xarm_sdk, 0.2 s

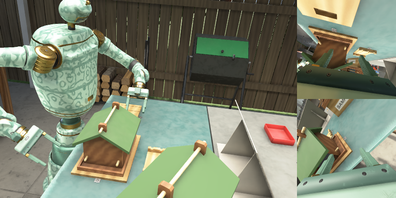R 251 -489 958, 83 15 -54, -20 -82 -54, 80. L 437 -27 975, 12 -73 -67, 99 17 0, 80. Base. Camera 831 -1140 1608, -25 87 -43, 95 31 6
right.set_servo_cartesian([250.7, -489.3, 957.7, -134.7, -40.4, -46.8])
right.set_gripper_position(620)
left.set_servo_cartesian([436.7, -26.7, 974.6, -179.8, 48.2, 99.8])
left.set_gripper_position(618)
base.move(0.0, 0.0, 0.0)

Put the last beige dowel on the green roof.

finish()
